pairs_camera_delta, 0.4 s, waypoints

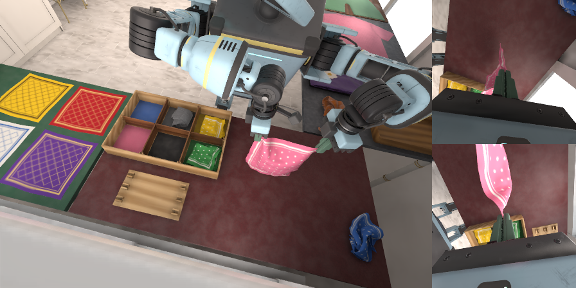R 135 -24 624, 6 54 84, -25 83 -51, 2. L 324 13 600, -10 51 86, 0 86 -51, 2. Base. Camera 793, 9 -51 -86

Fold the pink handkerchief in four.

R: position x=-2 y=-5 z=-8 rotation rx=+2.2 ry=-6.7 rz=+2.8 grip=-2 | L: position x=+7 y=+8 z=+12 rotation rx=-1.3 ry=+5.9 rz=+9.8 grip=+1
